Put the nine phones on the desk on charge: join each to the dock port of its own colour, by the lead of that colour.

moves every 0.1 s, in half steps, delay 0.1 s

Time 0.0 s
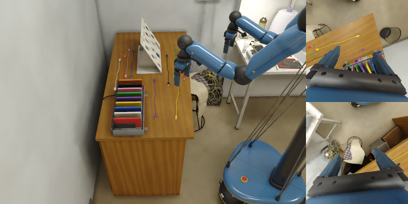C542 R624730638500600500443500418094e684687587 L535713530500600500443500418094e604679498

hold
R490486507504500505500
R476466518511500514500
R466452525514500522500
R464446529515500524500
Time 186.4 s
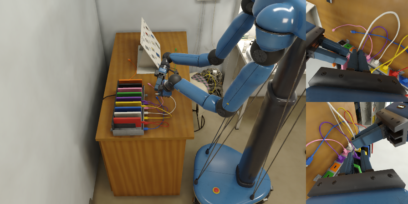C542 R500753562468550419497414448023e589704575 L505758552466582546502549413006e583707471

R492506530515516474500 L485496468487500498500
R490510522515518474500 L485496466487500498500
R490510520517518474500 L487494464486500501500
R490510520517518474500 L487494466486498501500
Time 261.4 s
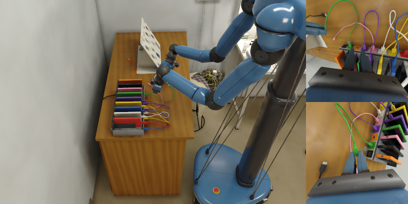C542 R506766595459572444442432454011e591703581 L500750555483589543470537412018e571701479

R473472448487480527500 L517492545514512497500
R475472448487480527500 L517492545514512499500
R479472449487480527500 L519494543512510500500
R482474453489482525500 L518492539512510500500
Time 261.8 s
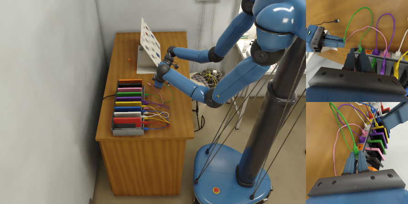C542 R500760584456557431465418454011e589703580 L504748565489584553463546419018e570700481

R488484470493490516500 L511494524508506498500
R496494491
hold
R502500502500500500500
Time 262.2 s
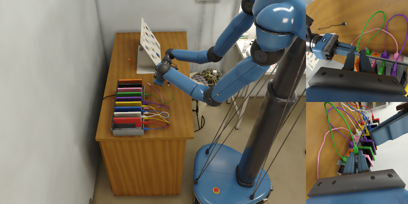C542 R498757578455550426476413456011e588702580 L505747570491582557460550423018e570700482

hold
hold
R500498500 L501520514498500500500
L501540526496498501500
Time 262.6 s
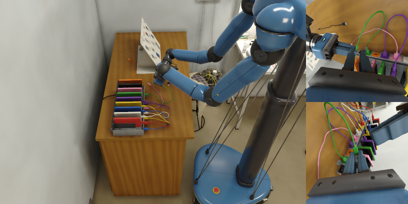C542 R498757578455550426477413456011e588702580 L506749571491582557460550423018e569699483

L499540527
L498530521
L499522515
L498516511
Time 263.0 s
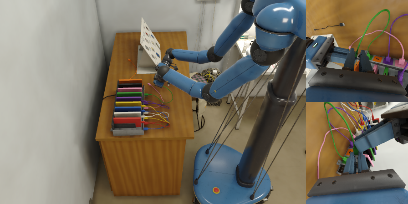C542 R498757579455550426476413456011e588703580 L505757576491583556461548422018e567697487

L499508506
hold
hold
L500500500500500500482
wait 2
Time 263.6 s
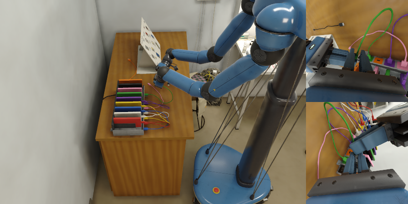C542 R498757579455550426477413456011e588703580 L505758576491582556461549422018e566696488

hold
hold
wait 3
R500500500500500500512
hold
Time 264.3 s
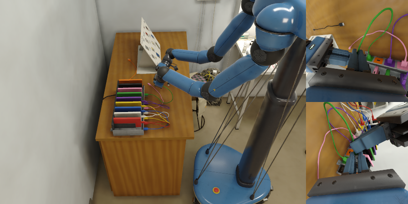C542 R498757579455550426477413456011e588702580 L505758576491582556461549422006e566696488

hold
hold
R509490513
R524474536
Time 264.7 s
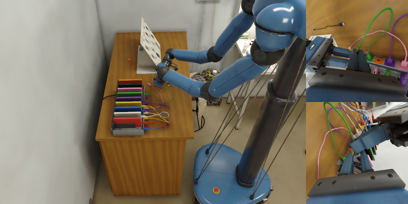C542 R498757579455550426476413456023e588703580 L505758576491582556461549422006e566696488

R532472549505494503500 L499498496496498501500
R531482543514484509500 L494496493494496499500
R524492530519476514500 L492496491492494500500
R516502519521474514500 L490496490490494500500
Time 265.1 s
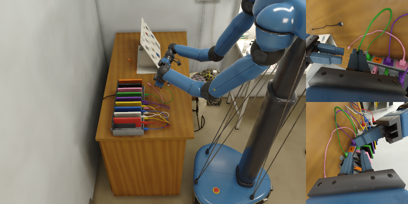C542 R505752588458553426484416448023e590702583 L504757575490584553463546419006e566696489

R513508514523474514500 L490496490490494500500
R515510511521474514500 L489496488490492500500
R515508511521472514500 L491498487490492500500
R513508514521472514500 L491496487490492500500
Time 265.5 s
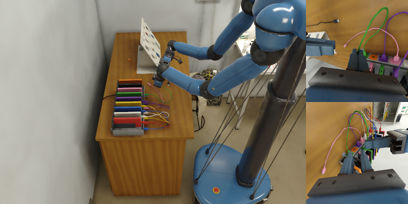C542 R508754591467561428505425434023e588701584 L502757573487588546467540414006e565695490

R513508514521472514500 L490496490490492502500
R513508514519472512500 L490496490490492502500
R513508514519472512500 L489496488490492502500
R513508516519472512500 L489496488490492502500
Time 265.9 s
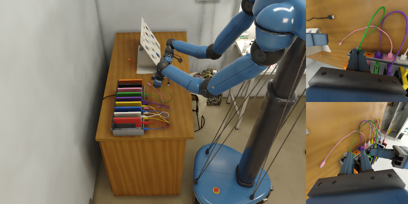C542 R511756594475569432528438427023e587701585 L500756571484591538472533410006e565694491

R513508516519472512500 L489496488490492500500
R511508516519470512500 L489496488490492502500
R511508516519470512500 L489496488490492502500
R512508518519470512500 L489494488490492502500
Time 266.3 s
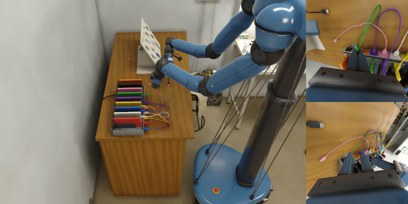C542 R513758598483576437550452428023e586700586 L497756568480593530478526406006e564692493

R512508518519470512500 L489494488490492502500
R510508518517470513500 L491496487491492504500
R510508518517470511500 L489496488493492504500
R510508520517468511500 L489496488493492504500
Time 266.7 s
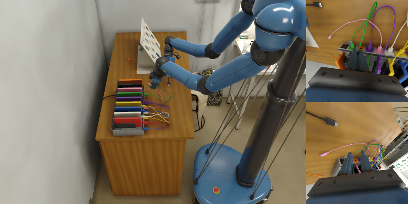C542 R516760602488583445570467436023e585700586 L495755565477595522483519403006e563691494

R510508520517468511500 L489496488491492504500
R510508518517470511500 L489496488491492504500
R510508518516470509500 L487494488493490504500
R510508520516468509500 L489496488493490504500
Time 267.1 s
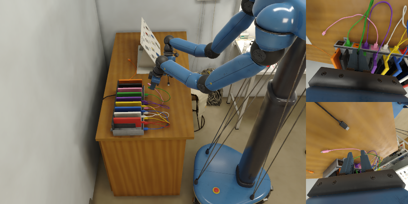C542 R518762606494588453585481452023e585700586 L492754563473595515489512401006e562690496

R508508521516466509500 L489496486493492504500
R508508521516468509500 L489496486493492504500
R508508521514468509500 L487494488493492506500
R508508521514466509500 L489494488491492506500
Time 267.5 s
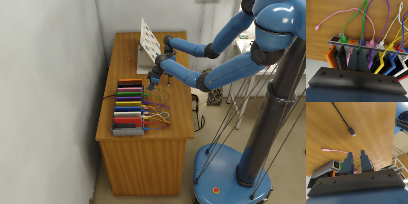C542 R520763611498593463596492473023e585700585 L490753560470595507495506400006e561689497

R509508523516466507500 L489496488491492504500
R507506523516468507500 L489496488493492504500
R506504517511476506500 L492496489495494505500
R504502507505488503500 L497498495498496502500
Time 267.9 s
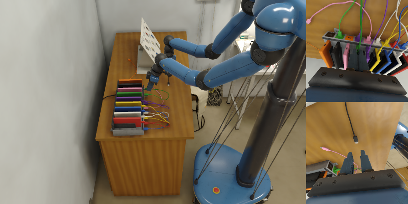C542 R521765616500596473600499497023e586701584 L487752557466594500501500400006e561688498

L500498498
hold
hold
hold
L500526500
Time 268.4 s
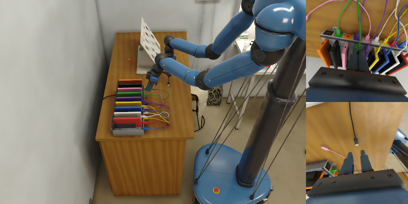C542 R522765617500597474600500500023e586701584 L487752557466594499502500400006e561688498

L500550500
L500552500
L500544500
L498534500
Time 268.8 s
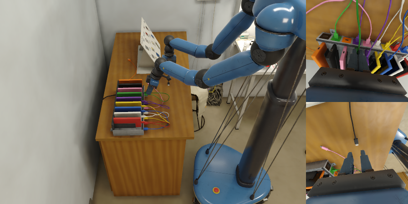C542 R522765617500597474600500500023e586701584 L487762557466594499502500400006e559685500

L496524501
L496518499
L494512499
L494506499
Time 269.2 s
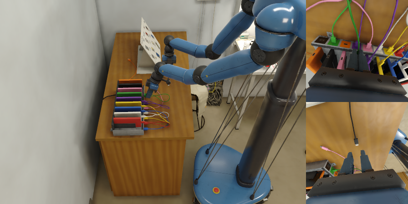C542 R522765617500597474600500500023e586701584 L486767557466594499502500400006e556682503

L494500499
L492498500
L492500500
L492500500498500502500
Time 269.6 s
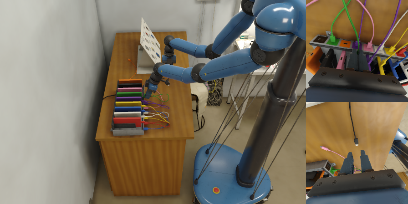C542 R522765617500597474600500500023e586701584 L484767557466594499502500400006e554679504

L490498500
L488498500
L484498499501502504500
L478498500
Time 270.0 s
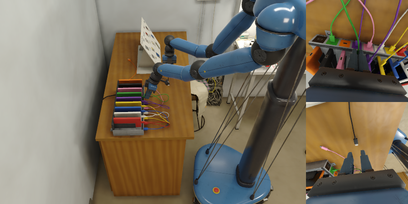C542 R522765617500597474600500500023e586701584 L484768557466594498502499400006e553677505

L476498501501500506500
L473498499
L475500499
hold
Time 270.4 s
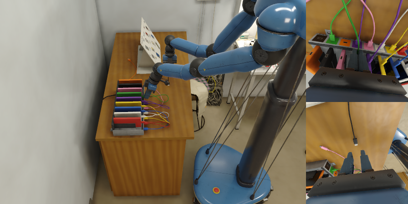C542 R522765617500597474600500500023e586701584 L483767557464593499502499400006e551674507

L486500501
L492500500502500502500
L500500500502500498500
L504500499
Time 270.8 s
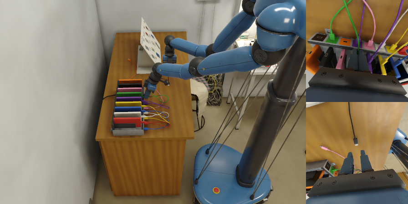C542 R522765617500597474600500500023e586701584 L483767557465594499502500400006e552676505

L506500499
hold
hold
L500500500
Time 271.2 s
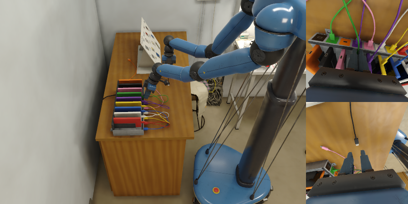C542 R521765616500597474600500500023e586701584 L483767557465594499502500400006e553678505

L496500501
hold
L496500501
hold
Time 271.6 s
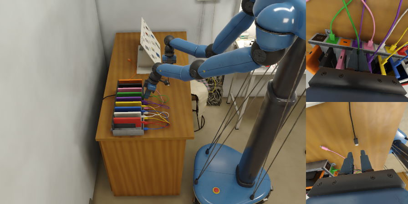C542 R522765617500597474600500500023e586701584 L483767557465594499502500400006e552676505

hold
hold
L500500500500500500512
hold
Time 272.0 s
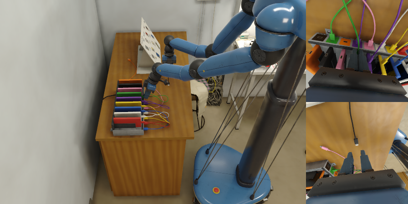C542 R522765617500597474600500500023e586701584 L483767557465594499502500400006e552676506

hold
hold
hold
hold
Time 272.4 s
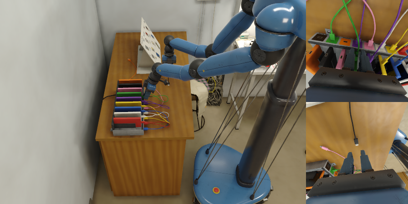C542 R522765617500597474600500500023e586701584 L482767557465594499502500400018e552676506

L500496500
L502478500
L506460499
L510450500
R500502498 L512448500
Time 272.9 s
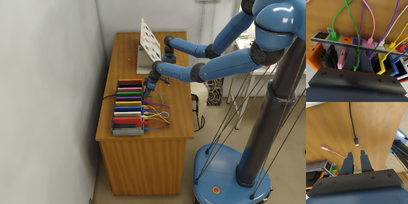C542 R522765617500597474600500500023e586701584 L483762557465594499502500400018e557683501

R502514498 L512454500
R502524500 L510464500
R502518500 L506480501
R500506500
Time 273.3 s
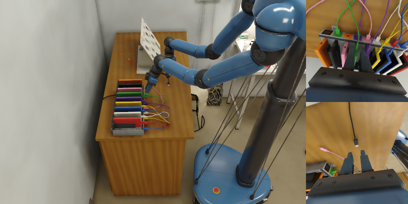C542 R522769616500597474600500500023e586700584 L486752557465594499502500400018e560687499

hold
hold
R502526500
R502552500
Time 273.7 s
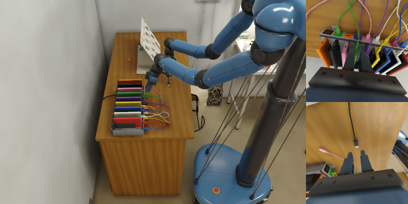C542 R522770616500597474600500500023e585700585 L486752557465594499502500400018e560687499

R500556500
R498548500
R500540500
R500530500
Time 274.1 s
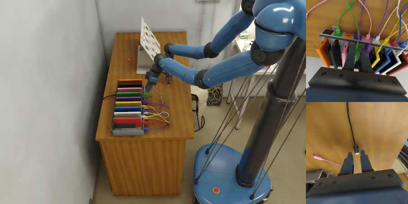C542 R522782616500597474600500500023e582698587 L486752557465594499502500400018e560687499

R500520500
R502516500
hold
hold
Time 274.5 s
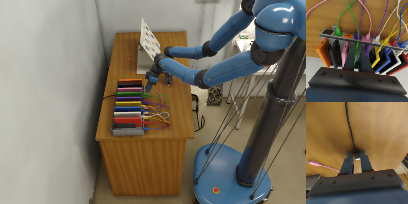C542 R522787616500597474600500500023e581697588 L486752557465594499502500400018e560687499

R500500500502500500477
R500500500
hold
hold
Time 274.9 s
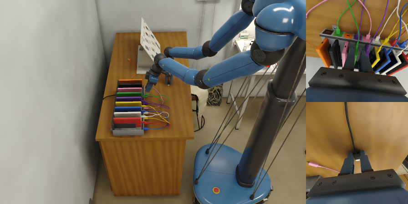C542 R522787616500597475600500500015e581697588 L486752557465594499502500400018e560687499

R500498500
R500490502
R501480506
R500470508
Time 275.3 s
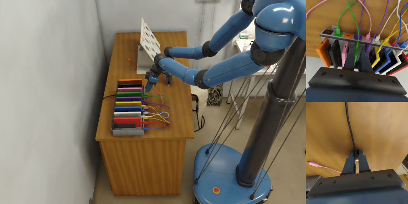C542 R522785617500597475600500500015e582698587 L486752557465594499502500400018e560687499

R500464510
R501476506
hold
hold
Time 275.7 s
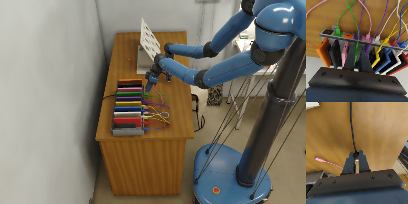C542 R522780618500597475600500500015e583699587 L486752557465594499502500400018e560687499

hold
R500478478493510495500 L500502471499500494500
R503456453485520489500 L501504443496500491500
R505446436485524487500 L503506424498500488500
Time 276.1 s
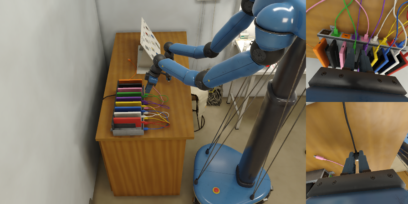C542 R522775614502595470600496492015e584700585 L486753551469595498502498400018e560689495

R505446425485528485500 L504506418498502488500
R508450417485530485500 L504506411498502488500
R509456412487530484500 L505506413500502488500
R507464407487530484500 L507506413500500488500
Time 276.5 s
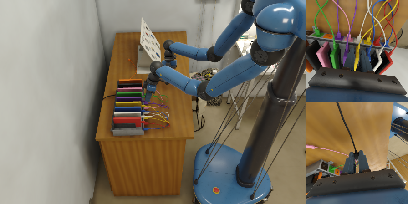C542 R523764596504592460595483472015e589703578 L487754532478597498500498400018e563696484

R506470401484528483500 L507504413498500490500
R505478397484528483500 L509502412500502492500
R503486395484528481500 L511502412500502492500
R502492398484526481500 L511500412500502492500
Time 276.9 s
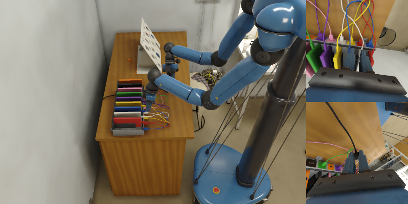C542 R524759574506586450583468455015e594706571 L488755513484599498499498400018e567701474

R497496407486526480500 L511500414501502494500
R490498420490528480500 L513498414501500496500
R481500438494530483500 L515498415499500496500
R470500463501532485500 L516498417499502496500
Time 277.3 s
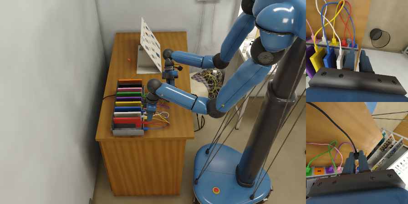C542 R522759556507581442567453442015e595706568 L491755494488599499498499400018e572705465

R461498488508532488500 L516496419501502496500
R453496512513530493500 L515496425
R449496529518530496500 L515496434
R448496543520530500500 L514496440
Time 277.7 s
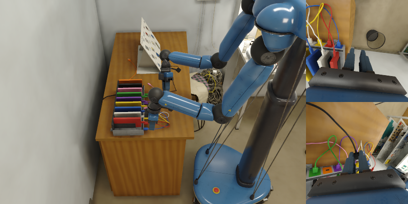C542 R512758558499586449548455424015e590705568 L495754477490600500497500400018e578707459

R449498551523528501500 L514496446500502500500
R452500557523528501500 L512498451
R453500559525526503500 L512498451
R455502560526526505500 L511496453
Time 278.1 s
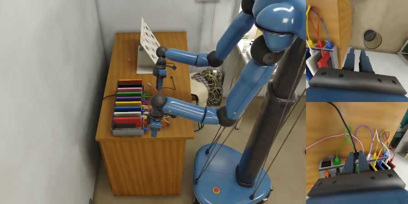C542 R501758570489593466530470409015e585703569 L498753466490600501496500400018e582708456

R457504560524526505500 L511494455498500502500
R459508559524526507500 L512496457
R461510559526524509500 L512496457
R466516554526524509500 L512496459
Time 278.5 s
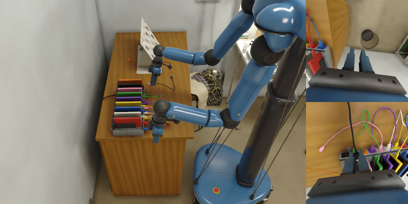C542 R492760583480597486513489401015e581702570 L500752456489599500496500400018e585708454

R469518547524522509500 L510496461498502502500
R481512528515512505500 L507498476
hold
hold
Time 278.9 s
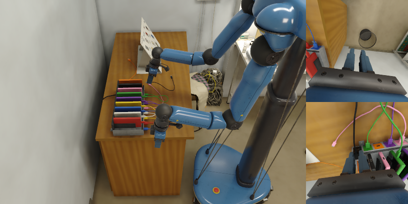C542 R488763590476597500503501400015e580701570 L502752450488599500495499400018e587709454

R502500500
hold
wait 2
R502500502
hold
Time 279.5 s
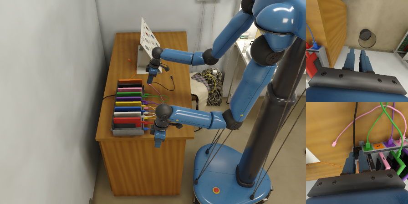C542 R488763590476597500503500400015e580701570 L502752450488599500495499400018e587709454

hold
R500500500
hold
R500516498
R498542498500502500500
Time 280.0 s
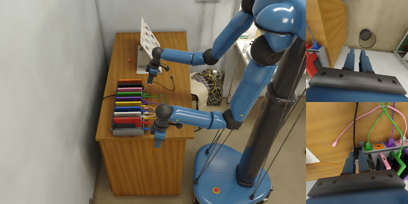C542 R488764590476597500503500400015e580701570 L502752450488599500495499400018e587709454

R498558498
R498556500
R496544501498500502500
R498534500
